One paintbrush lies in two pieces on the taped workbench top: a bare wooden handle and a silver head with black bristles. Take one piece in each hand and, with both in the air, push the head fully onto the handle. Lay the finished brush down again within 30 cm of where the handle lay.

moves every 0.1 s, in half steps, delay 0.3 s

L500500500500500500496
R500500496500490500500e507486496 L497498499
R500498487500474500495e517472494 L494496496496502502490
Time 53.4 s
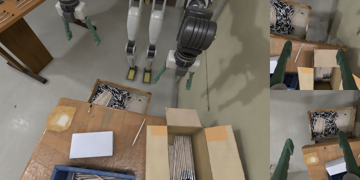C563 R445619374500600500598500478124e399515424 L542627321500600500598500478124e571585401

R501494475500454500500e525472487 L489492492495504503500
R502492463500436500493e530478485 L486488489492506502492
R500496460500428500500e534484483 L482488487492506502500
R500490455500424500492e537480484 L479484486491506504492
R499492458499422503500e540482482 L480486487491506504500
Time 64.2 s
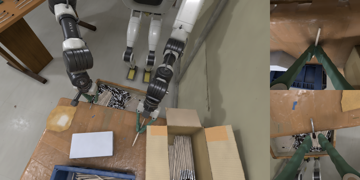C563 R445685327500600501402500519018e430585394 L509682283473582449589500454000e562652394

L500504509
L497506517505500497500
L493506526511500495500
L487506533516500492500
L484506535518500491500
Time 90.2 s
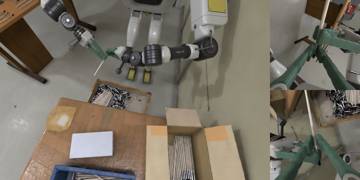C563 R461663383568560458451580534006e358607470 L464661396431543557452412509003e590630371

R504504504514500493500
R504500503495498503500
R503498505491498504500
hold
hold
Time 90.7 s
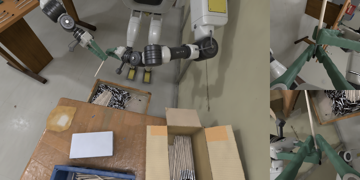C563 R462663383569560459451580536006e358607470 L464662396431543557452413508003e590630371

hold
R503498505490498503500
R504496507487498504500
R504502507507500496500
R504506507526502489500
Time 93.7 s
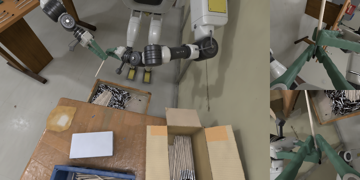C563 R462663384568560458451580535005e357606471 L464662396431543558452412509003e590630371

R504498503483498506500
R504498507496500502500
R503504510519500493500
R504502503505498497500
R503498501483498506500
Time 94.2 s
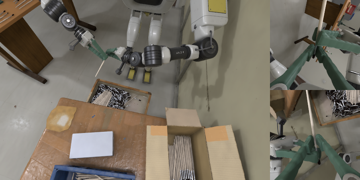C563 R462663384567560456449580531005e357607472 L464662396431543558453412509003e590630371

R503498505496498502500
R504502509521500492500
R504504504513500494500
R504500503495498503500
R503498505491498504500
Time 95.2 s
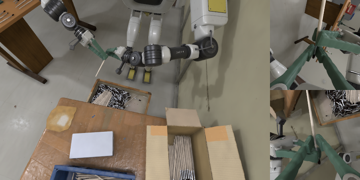C563 R462663384568560457450580533005e357607471 L464661396431543557452412509003e590630371

R504500507505500497500
R504506507524500490500e502494481
R503502505507498496500e499492494
R502496504484498508500 Le503494496
R504498507496498502500
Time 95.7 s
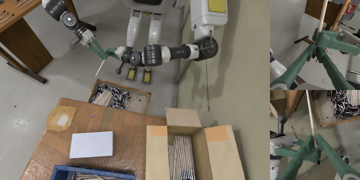C563 R462663385567559455449580531005e357607472 L464661396431543557452412509003e590630371

R504504507518500491500
R502504504505498497500
R501498502484498508500
R503498505496498502500
R504502507519500493500
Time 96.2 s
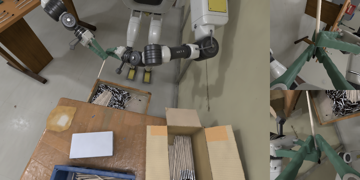C563 R462663385569560459452580535004e357606471 L464661396430543557452412508003e590629371

R502502504505500497500
R503498501483498506500
R503500505496498502500
R502504508519500493500
R502502504505498497500
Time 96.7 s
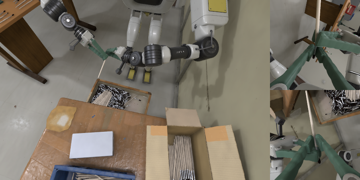C563 R462663385568560458451580535004e357607471 L464662396431543558452412508003e590629371

R504498503484498508500
R503498505496500502500
R504502507518500491500
R502502504505498497500
R503498501484498508500
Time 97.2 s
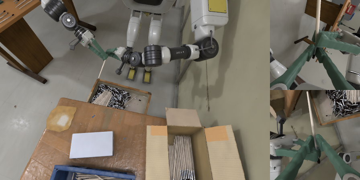C563 R462663385567560456449580531004e357607472 L464662396431543558452412508003e590629371

R503498505496498502500
R504502507520500490500e500492487
R502504504513500494500
R502500504495498503500
R503498505491498504500
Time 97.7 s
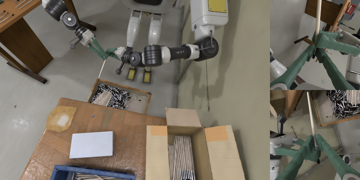C563 R462663385567560456449580532004e357607472 L464661396431543558453412509003e590629371

hold
hold
hold
R500500500
R499500498500500500510
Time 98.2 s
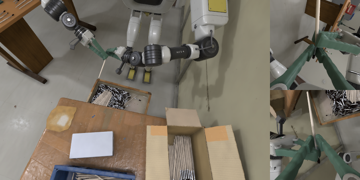C563 R462663385568560457450580533004e357606472 L464661396431543557452412509003e590629371

R498500496500500500507
R498502496
R500500496
R500500496
hold
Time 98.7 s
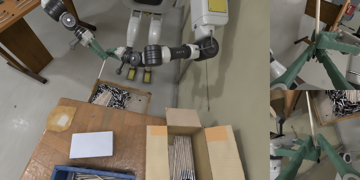C563 R462663385568560457450580533016e357606471 L464661395430543557452412509003e590629371

hold
hold
R502502499504496498500
R504502498507490496500
R505502497507486496500
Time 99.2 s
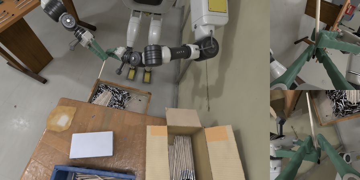C563 R462663384568560457450580533013e357606471 L464662395430543557452412509003e590629371

R504502496506488495500
R504502498504492496500
hold
hold
hold
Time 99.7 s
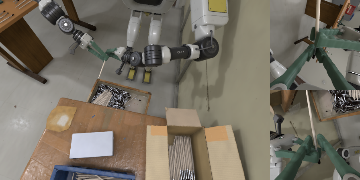C563 R463664383573559467450580533013e358607467 L464662395430543557452412509003e590629371

R500500500501500502487
hold
hold
hold
hold
hold
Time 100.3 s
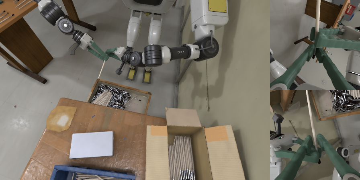C563 R463664383573560468450580533010e359607466 L464662395430543557452412509003e590629371

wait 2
R498500501496504502500
R497498504495510503500
R498498505495512503500
R498498505493510504500
R500498504493508504500
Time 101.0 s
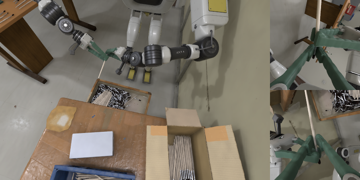C563 R463664383573560466450580533006e358607467 L464661395430543557453412509003e590629371

R500498504495508503500
hold
hold
R502498504500500500500
hold
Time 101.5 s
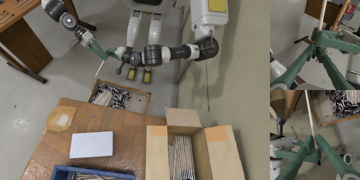C563 R462663384567560456450580533006e357607471 L464661396431543558453412509003e590629371

hold
R503498505492498502500
R503496505487498504500
R502500508505498497500
R504504509524500490500
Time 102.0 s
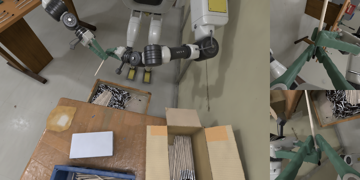C563 R462663384566560454450580533006e357607471 L464661396431543557453412509003e590629371

R505502506507500496500
R504496504484498508500
R504498509496498502500
R504504509518500491500
R504502504505498497500
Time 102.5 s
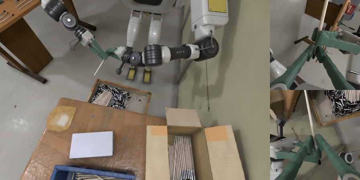C563 R462663384566560455451580535006e357607472 L464661396431543558453412509003e590629371

R504496503484496508500
R504498507496498502500
R504504509518500491500e501494488
R504502504505498497500
R504496503484498508500
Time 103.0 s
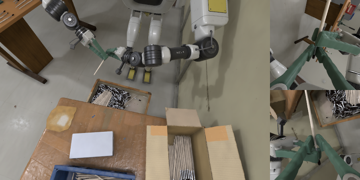C563 R462663384565560453449580531006e357607472 L464662396431543558453412509003e590629371

R504500507496498502500
R504504509520500490500
R503504505514500493500
R504500503496498502500
R503498505491498504500
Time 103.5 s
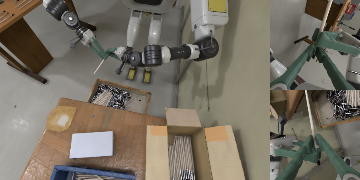C563 R462663384565560453450580532006e357607472 L464661396431543558452412509003e590629371

R504498507
hold
hold
R504498504492494502500
R505498506488492504500
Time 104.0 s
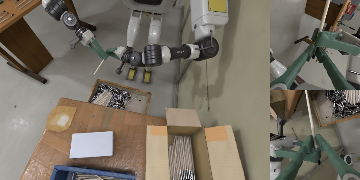C563 R462663385566560454450580534006e357607472 L464661396431543558453412509003e590629371

R506502508509492496500
R506506508528494488500
R504504504509494496500
R504498504483496506500
R504498509496498502500
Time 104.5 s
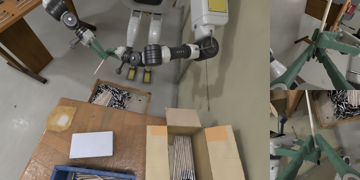C563 R463663385567559456449581531006e357607472 L464661396431543557452412509003e590629371

R504502509519500493500
R504502504505498497500
R504498503483498506500e496494513
R504500507496498502500
R504504509521500492500
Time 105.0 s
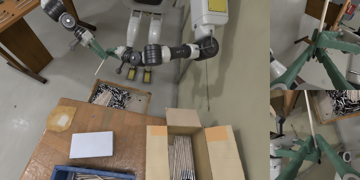C563 R463663385570560460451580535006e358607470 L464661396431543557452412509003e590629371

R504504504515498495500
R504500503496498502500
R503498505490498503500
hold
hold
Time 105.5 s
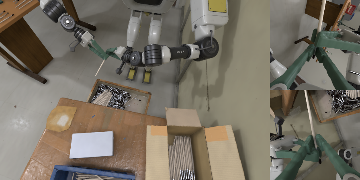C563 R463663385570560462452580536006e358607469 L464662396431543557452412508003e590629371

hold
R503500501496498502500
R502498499491496504500
R500496496489496505500
R499496494490496503500
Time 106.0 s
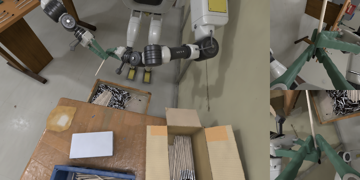C563 R463663385569559459450580533006e357607471 L464662396431543558453412509003e590629371

R499498494494498501500
hold
hold
L501500502502500499518
hold
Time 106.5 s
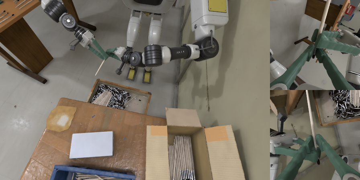C563 R463663383569558457447581525006e357607471 L464661395430543557453412509003e590629371

hold
L501500502500500500500
hold
hold
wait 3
L512492492
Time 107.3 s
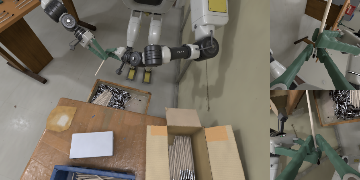C563 R463662383569558456447581525006e357607471 L464661395430543557452413508018e590629371

L520486486
Re498490496 L516488487
Re497482495
Re498478492
hold
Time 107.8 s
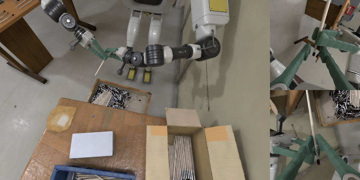C563 R463662383569558456447581525006e357607471 L466660394430543557452412508024e592628370

Re497482495
hold
R496498497e496482497 L505496497
R486494489e499488498 L515488490
R475488472498494505500 L520486486
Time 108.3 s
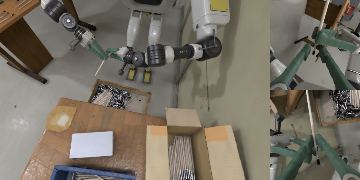C563 R463663383569558456447581525006e357602470 L467659393430543557452412508024e592628370

R473490451492480515500 L513492489
R479496432487466524500
R491500424487460529500
R498502425487458531500
R502504428484456535500
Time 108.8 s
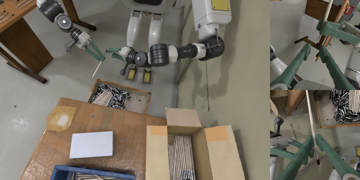C563 R458661378569560459442579519006e357599466 L470657391430543557452412508024e595626370

R502506428484456535500e555458392
R501506426485456532500
R501508426485456532500
R501510426483456533500
R501512426483456533500
